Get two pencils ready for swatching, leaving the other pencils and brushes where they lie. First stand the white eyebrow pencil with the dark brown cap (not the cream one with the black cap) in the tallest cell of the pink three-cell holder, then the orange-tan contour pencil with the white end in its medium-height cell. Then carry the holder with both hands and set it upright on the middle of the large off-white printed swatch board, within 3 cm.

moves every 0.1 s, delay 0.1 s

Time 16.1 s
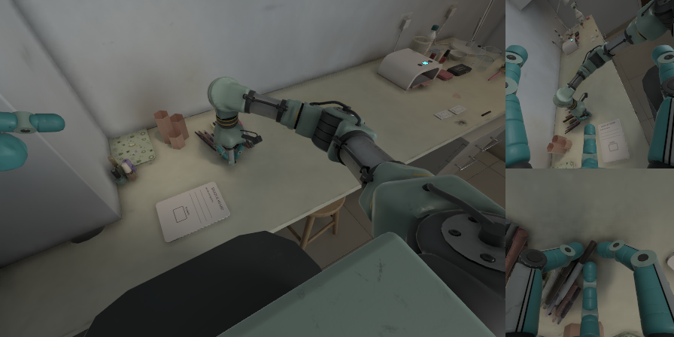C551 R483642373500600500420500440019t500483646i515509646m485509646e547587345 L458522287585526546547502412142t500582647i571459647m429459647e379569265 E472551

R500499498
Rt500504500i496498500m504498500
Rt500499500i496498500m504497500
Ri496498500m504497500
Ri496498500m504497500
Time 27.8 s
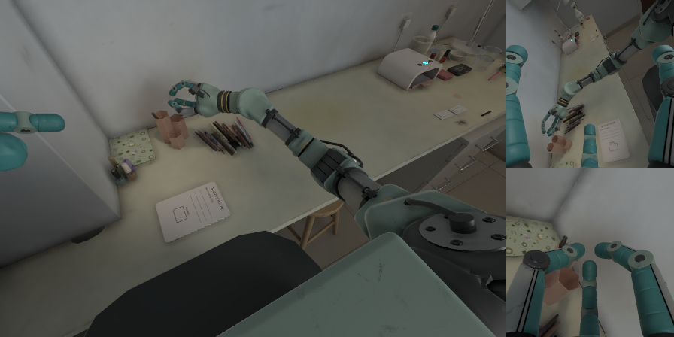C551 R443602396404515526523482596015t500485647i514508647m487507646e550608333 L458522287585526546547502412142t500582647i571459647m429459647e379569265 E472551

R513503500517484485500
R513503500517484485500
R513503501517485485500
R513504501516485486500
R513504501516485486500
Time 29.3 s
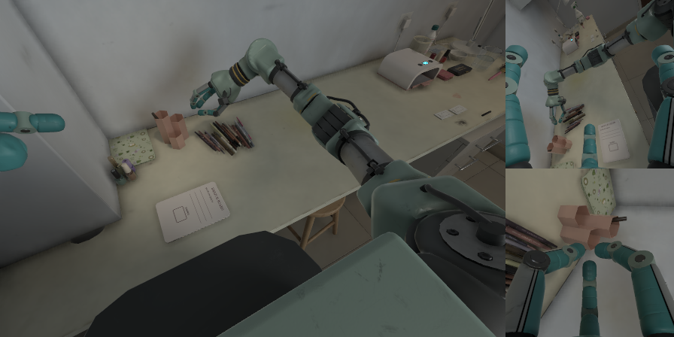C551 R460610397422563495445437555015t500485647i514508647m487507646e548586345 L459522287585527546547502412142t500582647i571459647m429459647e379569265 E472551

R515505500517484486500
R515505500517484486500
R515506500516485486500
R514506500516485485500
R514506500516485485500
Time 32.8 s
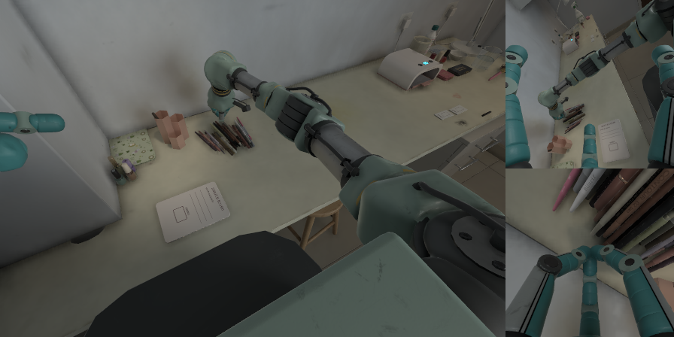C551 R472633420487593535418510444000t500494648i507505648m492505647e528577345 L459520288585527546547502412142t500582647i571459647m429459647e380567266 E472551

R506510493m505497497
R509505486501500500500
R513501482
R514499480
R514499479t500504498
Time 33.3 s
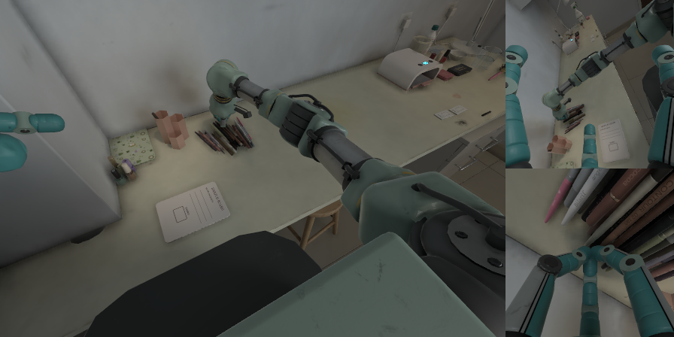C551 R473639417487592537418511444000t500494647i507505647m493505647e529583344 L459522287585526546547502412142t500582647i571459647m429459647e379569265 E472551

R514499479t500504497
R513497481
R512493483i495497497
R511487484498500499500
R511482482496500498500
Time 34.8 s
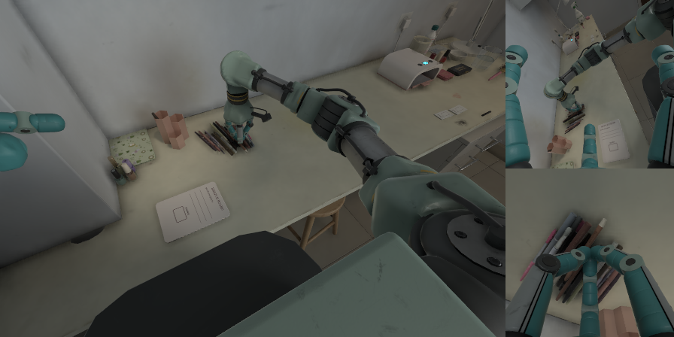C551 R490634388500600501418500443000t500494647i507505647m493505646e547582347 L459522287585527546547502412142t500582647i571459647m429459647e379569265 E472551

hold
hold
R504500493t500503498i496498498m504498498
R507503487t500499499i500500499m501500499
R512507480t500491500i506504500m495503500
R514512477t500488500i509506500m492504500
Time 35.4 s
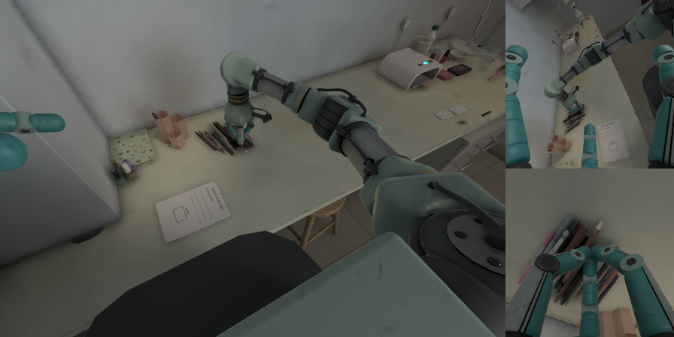C551 R491634387500600500418500443000t500493647i507505647m493505646e549582346 L458522287585526546547502412142t500582647i571459647m429459647e379569265 E472551

R512516481t500490500i508505500
R508517488
R503515495t500499500i502500500
R499511500
R497506503
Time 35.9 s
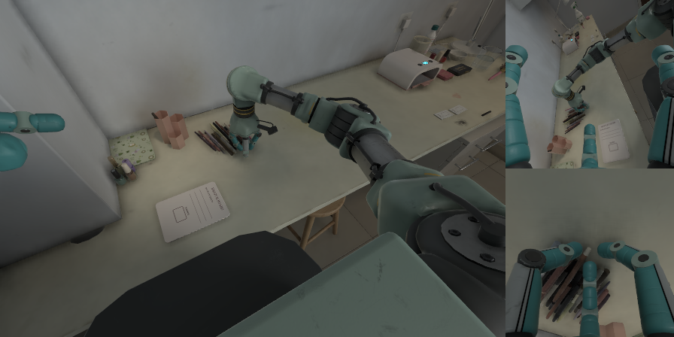C551 R494640381500600500418500443020t500481646i516510646m485509646e555586345 L458522287585527546547502412142t500582647i571459647m429459647e379569265 E472551

R496502505
R496500505t500501500i499499500
R496499504
hold
hold
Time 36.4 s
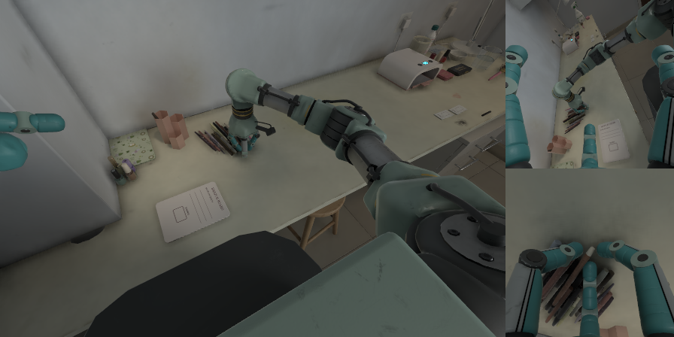C551 R493642383500600500418500443019t500482646i515509646m485509646e552587345 L458522287585527546547502412142t500582647i571459647m429459647e379569265 E472551

hold
hold
R500498500t500505500i496498500m504498500
R500498501
Rt500505500i496498500m504498500
R500499500t500499500i496497500m500499500
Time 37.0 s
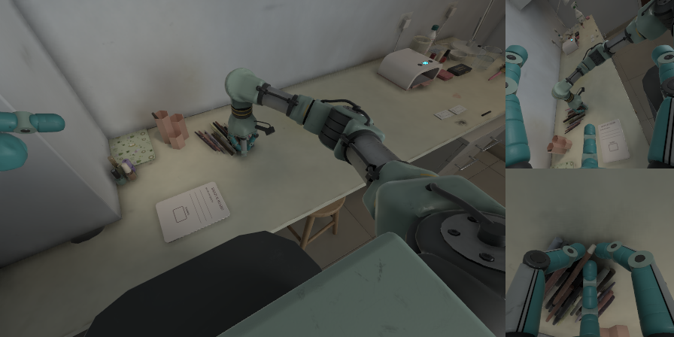C551 R493642383500600500418500443013t500486647i513508647m487508647e552587345 L458522287585527546547502412142t500582647i571459647m429459647e379569265 E472551

Rt500502499i498498499m502498499
R500499499t500505498i496497497m505496497
hold
Rt500506498
Rt500505498m502497499
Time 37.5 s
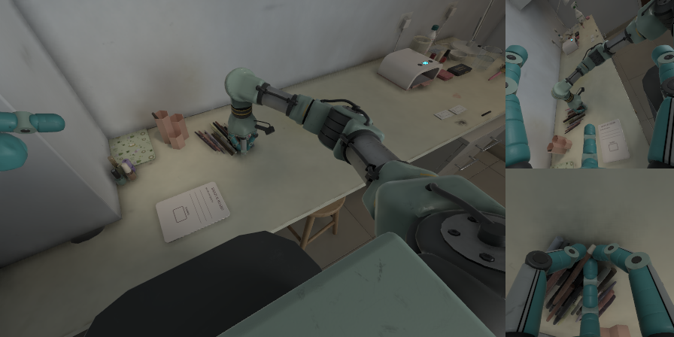C551 R493642384500600500418500443008t500487647i509507645m491507646e551587345 L458522287585527546547502412142t500582647i571459647m429459647e379569265 E472551

Ri499497499
hold
hold
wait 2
Ri499496499m501496498
R500498499
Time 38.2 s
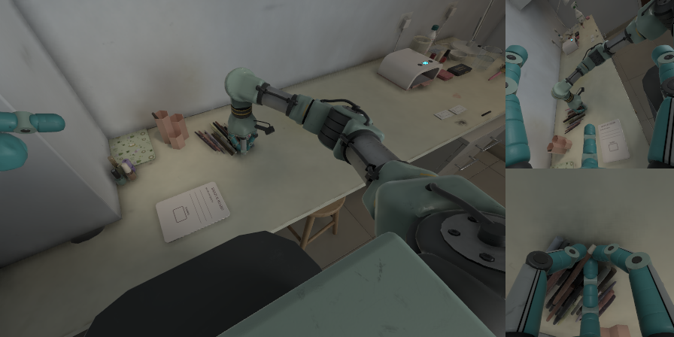C551 R493642384500600500418500443008t500487647i509507645m491507646e551587345 L458522287585527546547502412142t500582647i571459647m429459647e379569265 E472551

hold
R500497499
R500496499
R501495499i500496499m500496499
R501495499
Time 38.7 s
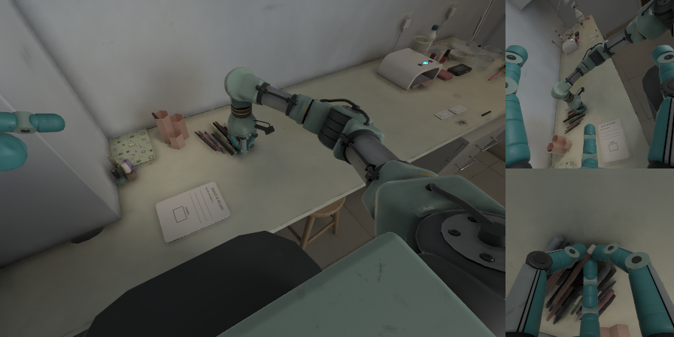C551 R492642384500600500418500443008t500487647i509506646m491506645e551586345 L458522287585527546547502412142t500582647i571459647m429459647e379569265 E472551

R501493499
R500491499
R500487499
R500484499
R501481499
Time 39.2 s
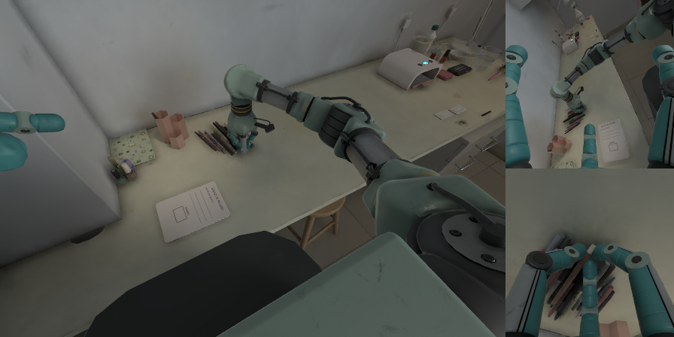C551 R492639384500600500418500443008t500487647i510506646m490506645e552585345 L459522287585527546547502412142t500582647i571459647m429459647e379569265 E472551

R501479499
R501479499
R500481499
R500486498
R500490498
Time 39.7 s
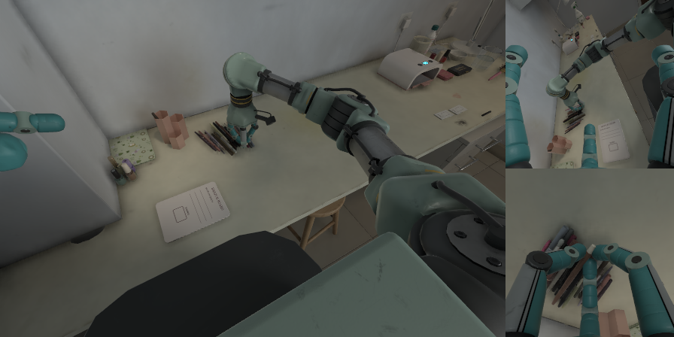C551 R493632384500600500417500444008t500487647i510506646m490506645e552581347 L459522287585527546547502412142t500582647i571459647m429459647e379569265 E472551

hold
hold
hold
hold
R499497500498501501500t500506497m500497500
R497496501497503503500
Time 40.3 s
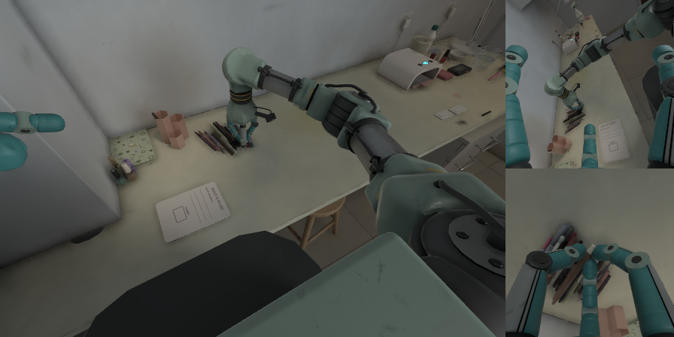C551 R493630384500600500418500443008t500487647i510506646m490506645e552579347 L459522287585527546547502412142t500582647i571459647m429459647e379569265 E472551

R495493502494507505500
R493491502491511507500
R490488503489514508500
R489486504487516510500
R488485504486517511500
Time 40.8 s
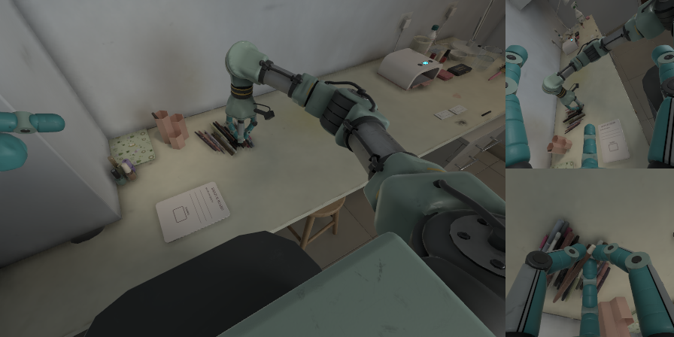C551 R490628384494599492413490452008t500487647i510506646m490506646e551578348 L459522287585527546547502412142t500582647i571459647m429459647e379569265 E472551

R488485504486518511500
R488486504485518511500
R488486504485518511500
R488486504485518511500
R488485504486518511500
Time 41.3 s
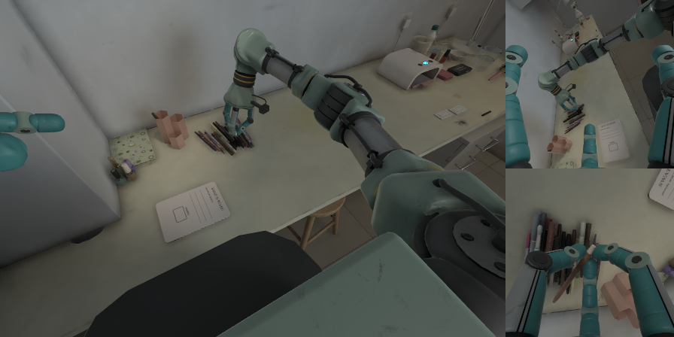C551 R485623386476594476407470478008t500487647i510506646m490506646e547575348 L459522287585527546547502412142t500582647i571459647m429459647e379569265 E472551

R488486503486518511500
R488486503486518511500
R488486503485518511500
R487486504485518511500
R486486504485518511500
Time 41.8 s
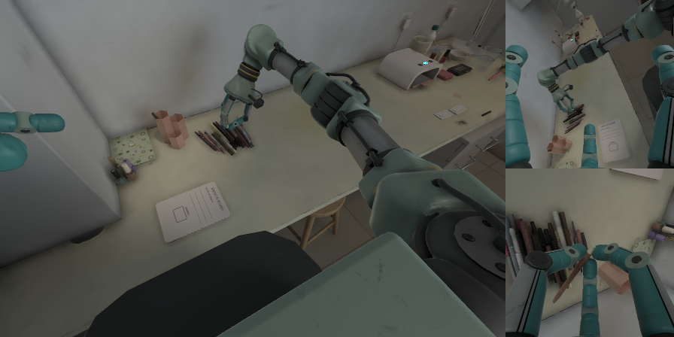C551 R480618388456583467411455507008t500487647i510506646m490506646e546574349 L459522287585527546547502412142t500582647i571459647m429459647e379569265 E472551

R486486504486518511500
R485486504486519511500
R485486504486519511500
R485486504485519511500
R485486504485518511500
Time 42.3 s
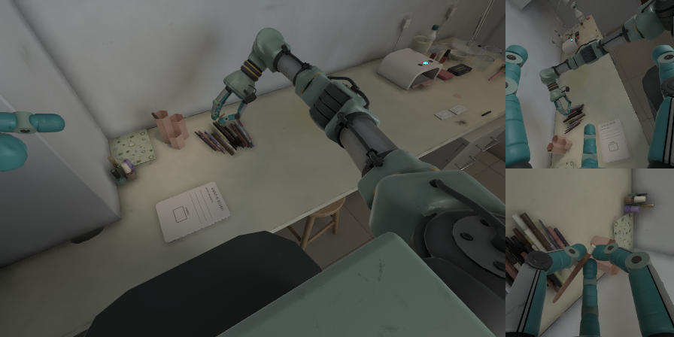C551 R473613390436569466424448538008t500487647i510506646m490506646e545576348 L459522287585527546547502412142t500582647i571459647m429459647e379569265 E472551

R484487504486518510500
R484486504486518510500
R483486504486519511500
R484486503486519511500
R483486504485519511500
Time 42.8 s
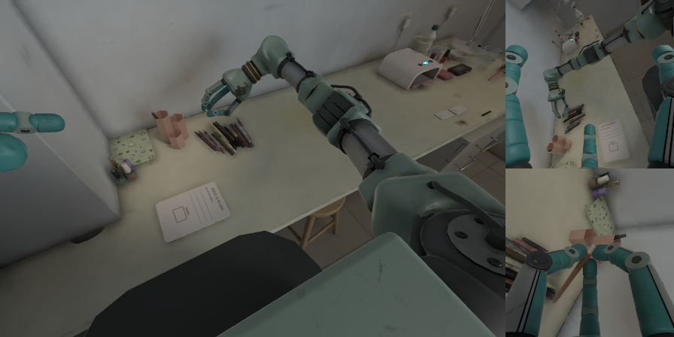C551 R466607392420552472444449565008t500487647i510506646m490506646e548580347 L459522287585527546547502412142t500582647i571459647m429459647e379569265 E472551

R484486505485518511500
R483487506485518511500
R482487507485518511500
R482488507485518511500
R481487508485518511500
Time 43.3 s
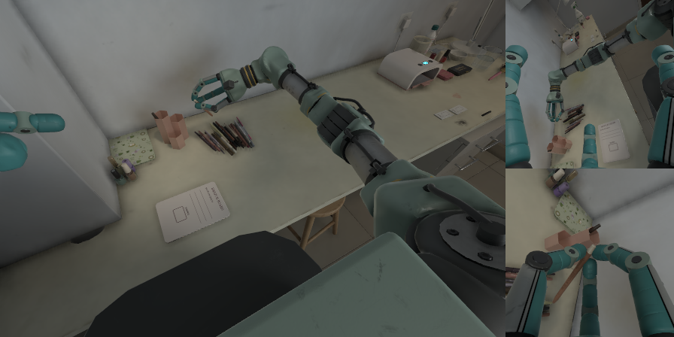C551 R459602395408535484469458585008t500487647i510506646m490506646e551587345 L459522287585527546547502412142t500582647i571459647m429459647e379569265 E472551

R481487509485517511500
R481487509484517511500
R481487509484517511500
R481487509484518511500
R481487508485518510500
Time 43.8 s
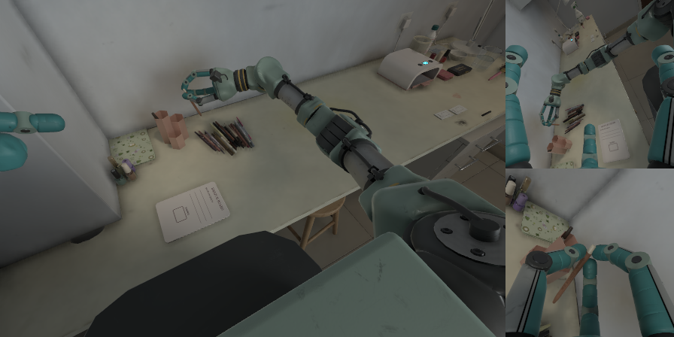C551 R451597400402520501496475597008t500487647i510506646m490506646e551592342 L458522287585527546547502412142t500582647i571459647m429459647e379569265 E472551

R481486508485518510500
R480487508485517510500
R480487509485517511500
R481487508485516511500
R484488507487515509500
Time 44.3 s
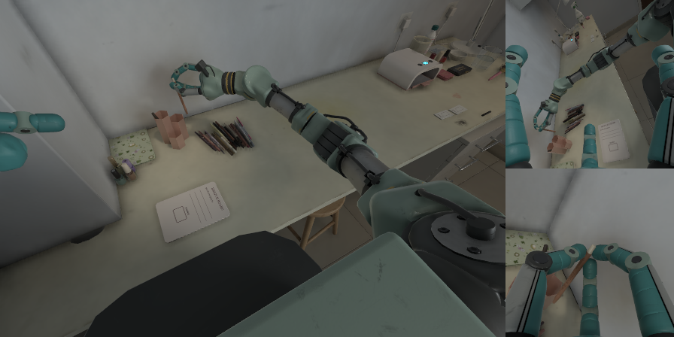C551 R444593404403509521521496598008t500487647i510506646m490506646e550595341 L459522287585527546547502412142t500582647i571459647m429459647e379569265 E472551

R487490505489512507500
R491492503492509506500
hold
R498495500
R500497499
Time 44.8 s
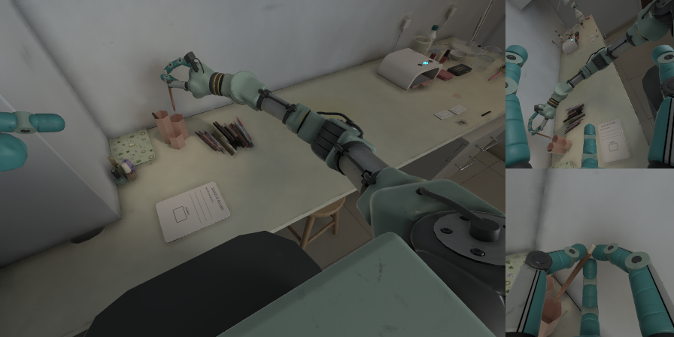C551 R439590407407503535536513593008t500487647i510506646m490506646e548593342 L459522287585527546547502412142t500582647i571459647m429459647e379569265 E472551

hold
hold
R501503499
R501510499500501499500
R501521499i500497500m501496499
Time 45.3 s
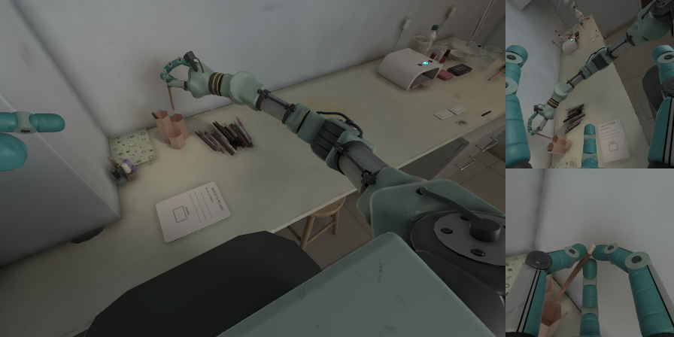C551 R439590408407503536536514592008t500487647i510506646m490506646e548593342 L459522287585527546547502412142t500582647i571459647m429459647e379569265 E472551

R501529498
R502535497
R503539496
R504540496
R504540495
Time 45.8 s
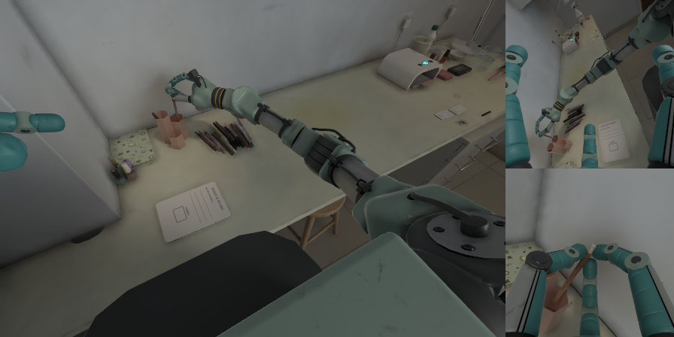C551 R439602407407504537537514592008t500487647i510506646m490506646e545601338 L459522287585527546547502412142t500582647i571459647m429459647e379569265 E472551

R504536495
R504530495
R503521496
R502513497
hold
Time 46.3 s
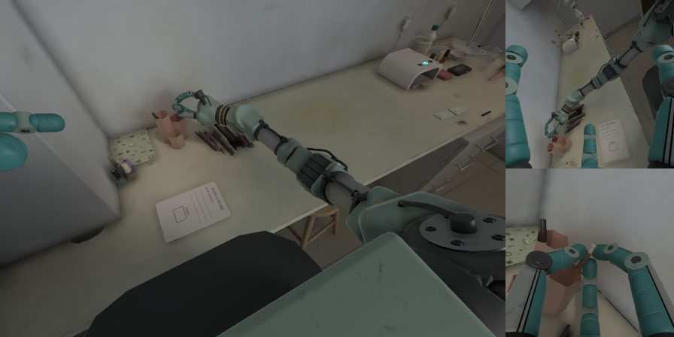C551 R440615406407504537537514592008t500487647i510506646m490506646e541611331 L459522287585527546547502412142t500582647i571459647m429459647e379569265 E472551

R501502499
hold
hold
hold
hold
R501497498t500503499i500498500m500498500
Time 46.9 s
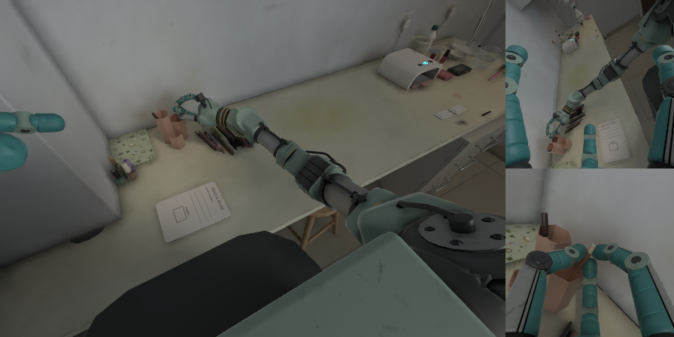C551 R440617406407504537537514592008t500487647i510506646m490506646e540612330 L459522287585526546547502412142t500582647i571459647m429459647e379569265 E472551

R502496498t500499500i499500500m501500500
R504495498t500499500i501501500m499501500
R506494497t500498500i503501500m497501500
R510491495t500497500i505502500m496502500
R515488493t500493499i508504500m492504500e521495505
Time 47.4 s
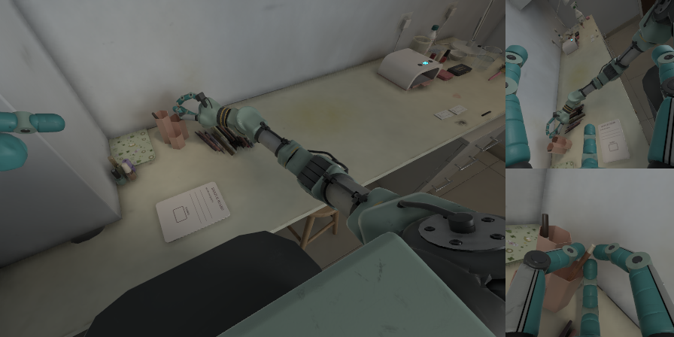C551 R441616406407504537537514592012t500484647i511507646m489507646e542612330 L459522287585526546547502412142t500582647i571459647m429459647e379569265 E472551

R520485491t500485499i514508500m486508500
R524484490t500479499i519511500m480511500
R523485490t500479500i520511500m480511500
R519488491m486508500
R512492494
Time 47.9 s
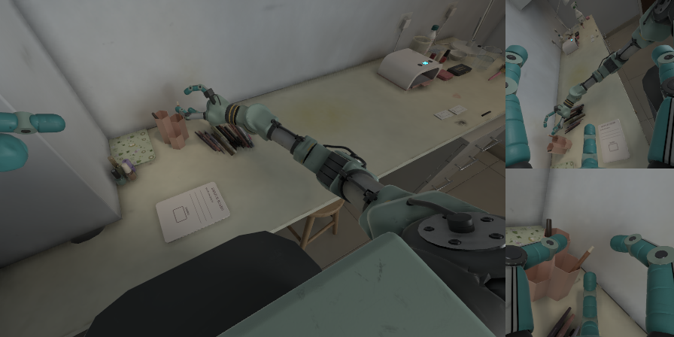C551 R449611403407504537537513592062t500459646i533519646m467519646e553609332 L459522287585527546547502412142t500582647i571459647m429459647e379569265 E472551

R506495496
hold
hold
hold
hold
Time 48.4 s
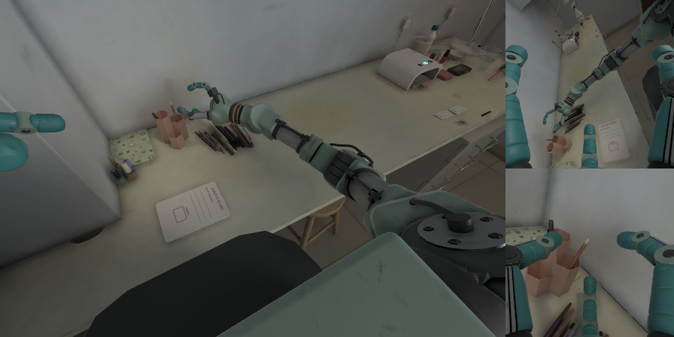C551 R451610402407504537537514592072t500456647i538522646m462522646e557609332 L458522287585527546547502412142t500582647i571459647m429459647e379569265 E472551

L501503504500500503500t500496500i496502500m504502500
L502508511501499506500t500488500i489506500m511506500
L504516523501498511500t500488500i490506500m510506500
L506523533502497515500t500490500i491506500m509506500
L508529542502496520500t500494500i491506500m509506500
L508533547502496523500t500495500i490505500m510505500
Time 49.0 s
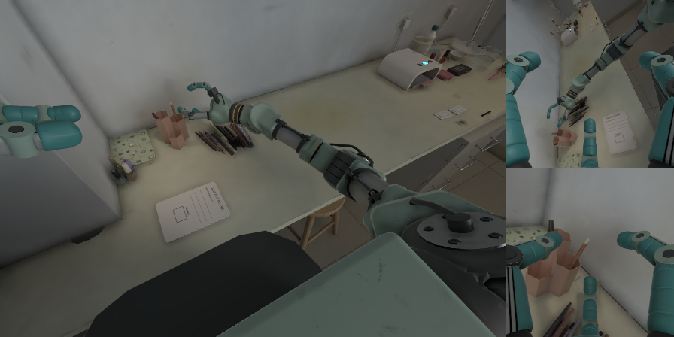C551 R451610402407504537537514592072t500456647i538522646m462522646e557609332 L460528295580535548548508413118t500568647i558467647m442467647e379568265 E472551

L508535550502495524500t500495500i490505500m510505500
L508536550502495524500t500494500i490505500m510505500e508481512
L508535549503495523500t500492500i490506500m510506500
L508533545503496522500t500492500i496502500m504502500
L507526537502497518500t500491500i496503500m504503500
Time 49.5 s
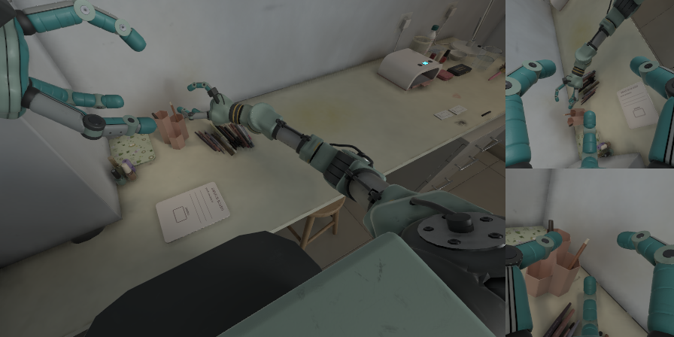C551 R451610402407504537537514592072t500456647i538522646m462522646e557609332 L462543315563557553548526416089t500557647i543475647m457475647e380561268 E472551

L505519527501497514500t500492500i497502500m503502500
L503511515t500501500i499501500m501501500
Lt500496499i490506498m510506498
L500501501t500497500i499501500m501501500
Lt500495500
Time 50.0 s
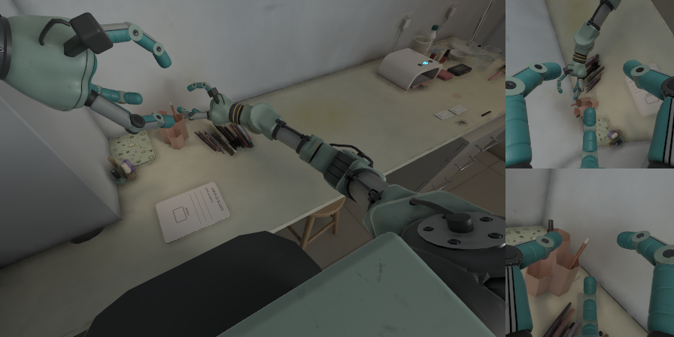C551 R451610402407504537537514592072t500456647i538522646m462522646e557609332 L463550324552565556546534418073t500550647i537479646m463479646e383556271 E472551

hold
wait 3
L500498497
hold
hold
L500498498
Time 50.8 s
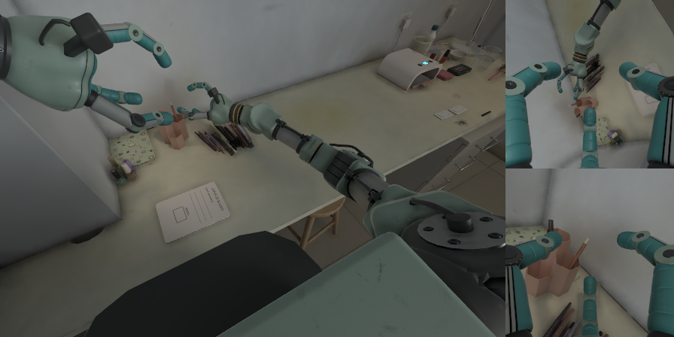C551 R451610402407504537537514592072t500456647i538522646m462522646e557609332 L463549323552565556546534418075t500546647i539478647m461478647e383556272 E472551

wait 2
Le497497497
Le492486490
Le485474482
Le483465477
Le483461474
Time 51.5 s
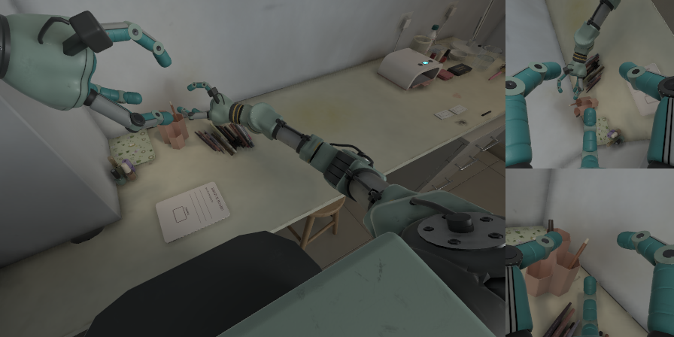C551 R451610402407504537537514592072t500456647i538522646m462522646e557608332 L463549323552565556546534418075t500546647i539478647m461478647e381552269 E472551

Le486459474
Le489460475
Le492458475
R500498498 L500499499500500500500
L500500499
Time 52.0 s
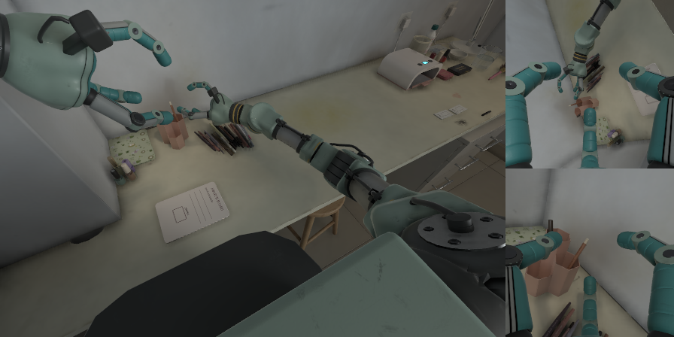C551 R451610402407504537537514592072t500456647i538522646m462522646e557608332 L464549323552565556546534418075t500546647i539478647m461478647e376539261 E472551

hold
hold
hold
R500498499
E510499
L500499498 E534496
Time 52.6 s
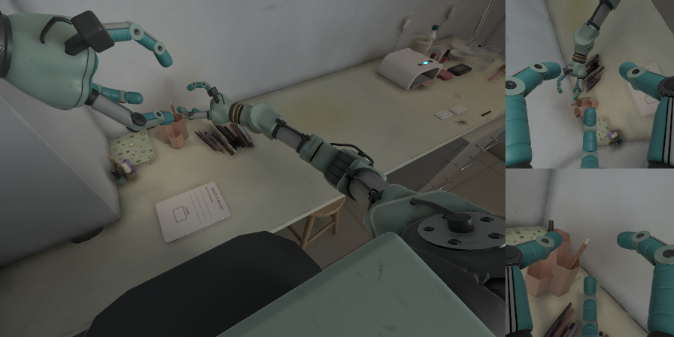C551 R451610402407504537537514592072t500456647i538522646m462522646e558608332 L464549324552565556546534418075t500546647i539478647m461478647e377540262 E472551

E568492
E601488
E623486
E628485
E614487
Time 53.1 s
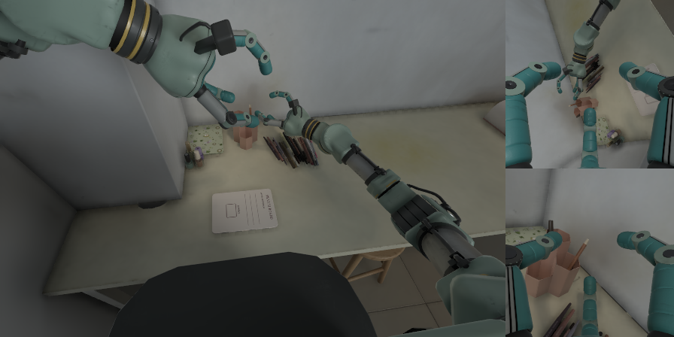C550 R511610407425504567566514574072t500456647i538522646m462522646e587609304 L496549329568565534514534407075t500546647i539478647m461478647e393540301 E496548

E584490
hold
hold
hold
hold
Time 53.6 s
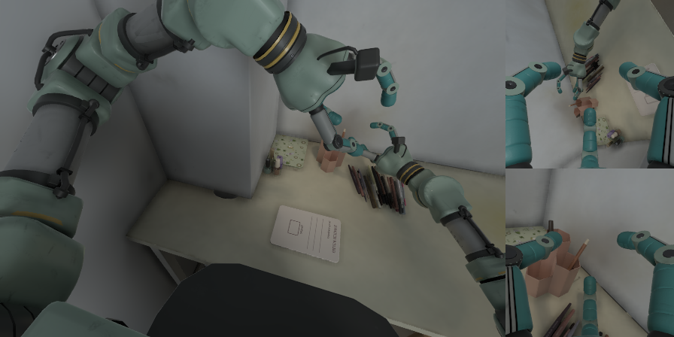C546 R584610386459504591591514540072t500456647i538522646m462522646e612608261 L539549320576565503475534409075t500546647i539478647m461478647e433540337 E517546

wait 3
R499499499498499500500 L502502502501500501500t500497499i497502499m503502499
R499500499494498499500 L505506506503499502500t500490498i487507497m513507497
R500502500488496499500 L511513512505499505500t500496499i494503499m506503499
R501505500483494498500 L517519518507498507500t500502501i503498501m497498501
R501507500479493498500 L522526523509498510500t500504501
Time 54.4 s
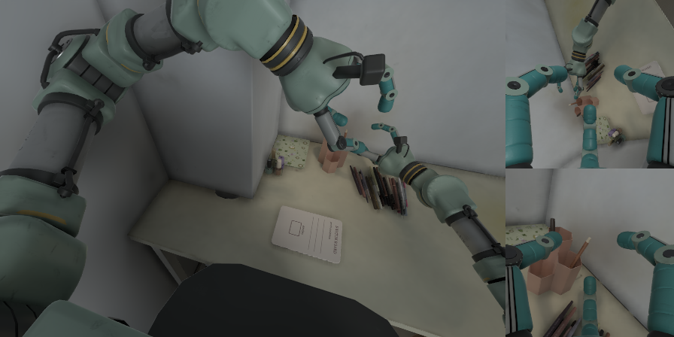C546 R585610385458508591590515540072t500456647i538522646m462522646e614605261 L541551322575566505474535410058t500540645i531482645m469482645e436539338 E517546

R502508500477493497500 L526531528511497512500
R502508500475493497500 L528533531513497513500
R502509501475492497500 L529535532513496513500
R502509501474492497500 L529535532513496513500
R501509501475492497500 L528535532513496513500
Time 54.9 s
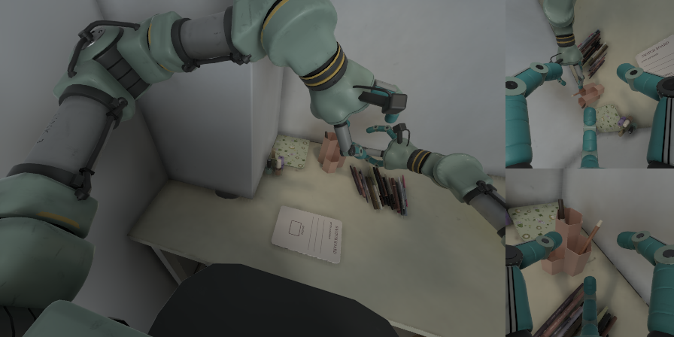C546 R586615385451535579587525543072t500456647i538522646m462522646e620589268 L550563333563576517471543415071t500543646i538478647m462478647e447536338 E517546

R500508501475492497500 L526532530512497513500
R500507501477493497500 L523529526511498511500
R499505501481494498500 L518522520509498509500
R499503500486495498500 L512515514507498506500
L507508508
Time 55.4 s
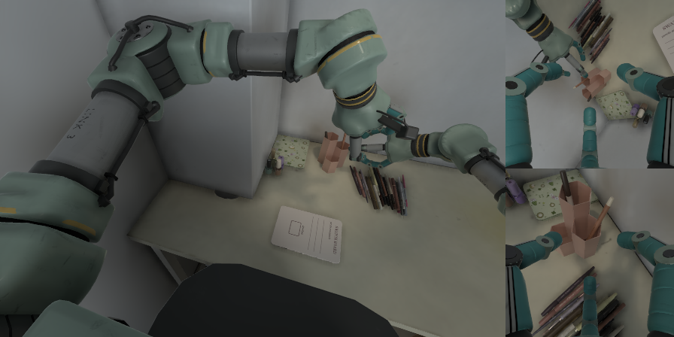C546 R586620386445560559583536542072t500456647i538522646m462522646e613579280 L560576345549581531466551421071t500543646i538478647m462478647e462534337 E517546

hold
hold
R498498498499500500500
hold
hold
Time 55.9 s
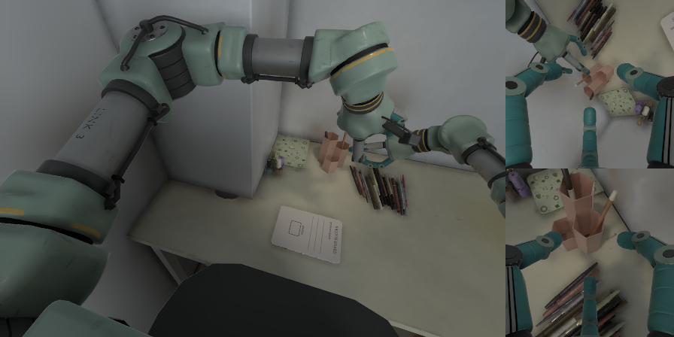C546 R586620385444564553583538541072t500456647i538522646m462522646e610576284 L562579347547581535466553422071t500543646i538478647m462478647e465534336 E517546

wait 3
R498498498
hold
R498498498
R498498498
hold
hold
R498498498
Le499491498
Le500477494
